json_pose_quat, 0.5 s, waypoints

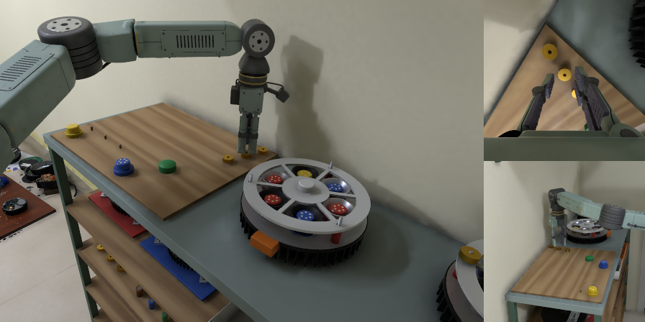R 804 -14 53, 0 1 -100, -78 -62 0, 36. Base. Camera 208 -468 433, 68 53 -50, 64 -76 7
{"arm": {"position": [0.804, -0.014, 0.053], "rotation": [0.002, -0.901, 0.434, 0.001], "gripper": 0.036}, "base": [0.000, 0.000, 0.000]}

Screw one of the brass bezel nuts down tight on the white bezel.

{"arm": {"position": [0.803, -0.014, 0.030]}}
